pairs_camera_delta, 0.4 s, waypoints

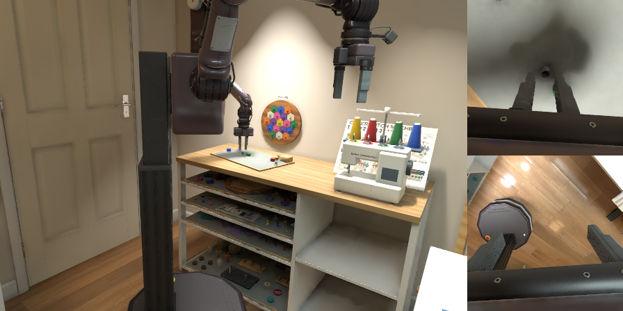R 290 -151 808, -3 97 25, 17 25 -95, 110. L 55 -48 1914, -3 97 25, 98 -2 20, 25. Base. Camera 1251, 3 -97 -25

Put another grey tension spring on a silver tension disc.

R: position x=+0 y=+0 z=+0 rotation rx=+0.0 ry=+0.0 rz=+0.0 | L: position x=+0 y=+29 z=+7 rotation rx=+0.4 ry=+0.1 rz=-0.3 | base forward=+0 left=+0 turn_left=+0.0
